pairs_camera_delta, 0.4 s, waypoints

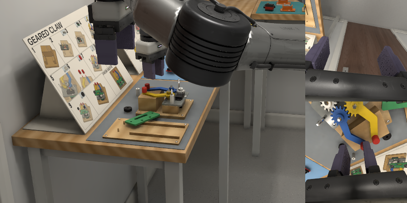R 3 -86 1509, 4 92 39, -66 32 -69, 28. L -71 -102 1011, 4 92 38, -28 38 -88, 94. Camera 605, -4 -92 -38

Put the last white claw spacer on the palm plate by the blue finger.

R: position x=-56 y=+5 z=+98 rotation rx=+0.2 ry=+4.8 rz=+2.1 grip=+2 | L: position x=+0 y=+0 z=+0
